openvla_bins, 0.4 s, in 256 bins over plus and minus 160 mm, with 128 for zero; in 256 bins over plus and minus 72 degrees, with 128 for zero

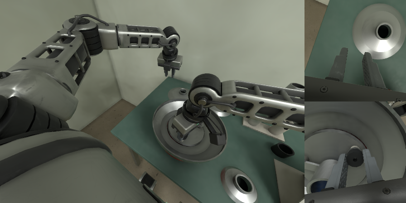R 117 123 378, -1 71 71, -83 39 -40, 27. L 99 -152 577, 15 45 88, 91 30 -30, 27. Base. Head 35 45. Camera 490, 0 -71 -71

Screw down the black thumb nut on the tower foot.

128 128 128 128 191 191 1 128 128 128 128 128 128 63 128 128 128 128 128
